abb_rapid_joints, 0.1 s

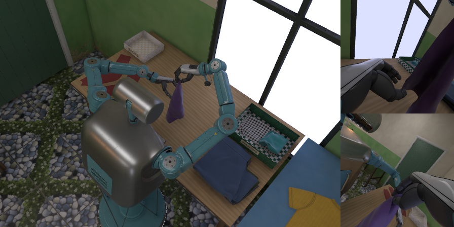R joints 111 16 -71 70 143 -80 -44, 448 42 373, -29 29 -91, -30 88 37, 0, tips 14 44 122, 21 55 124, 5 54 124. L joints 78 64 -78 115 113 -25 30, 487 108 171, -25 -83 -50, -96 29 0, 28, tips 15 -25 124, 21 -68 125, 4 -68 125. Torso joints 222. Base. Camera -347 -609 1538, 43 38 -82, 69 -72 3
T_ROB_R: MoveAbsJ [111.2,15.8,-70.8,70.3,142.6,-80.3,-44.4], vmax, fine, tool0;
T_ROB_R: g_MoveTo 0.0;
T_ROB_R: Set_thumb [13.9,43.8,121.7];
T_ROB_R: Set_index [20.9,54.7,124.3];
T_ROB_R: Set_middle [4.5,53.5,123.7];
T_ROB_L: MoveAbsJ [78.3,64.4,-78.2,115.0,113.4,-24.5,30.5], vmax, fine, tool0;
T_ROB_L: g_MoveTo 27.9;
T_ROB_L: Set_thumb [15.2,-25.3,124.1];
T_ROB_L: Set_index [21.3,-68.1,125.1];
T_ROB_L: Set_middle [3.9,-68.3,125.2];
Set_torso [222.4];
Set_base [0.0,0.0,0.0];

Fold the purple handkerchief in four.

T_ROB_R: Set_thumb [16.8,56.9,116.1];
T_ROB_R: Set_index [20.1,43.3,119.4];
T_ROB_R: Set_middle [4.7,50.4,122.2];
T_ROB_L: MoveAbsJ [80.5,63.5,-81.9,115.6,111.5,-22.1,32.4], vmax, fine, tool0;
T_ROB_L: g_MoveTo 28.1;
T_ROB_L: Set_thumb [15.1,-25.1,124.2];
T_ROB_L: Set_index [21.3,-68.0,125.1];
T_ROB_L: Set_middle [4.0,-68.3,125.2];
Set_base [0.0,-0.1,0.0];
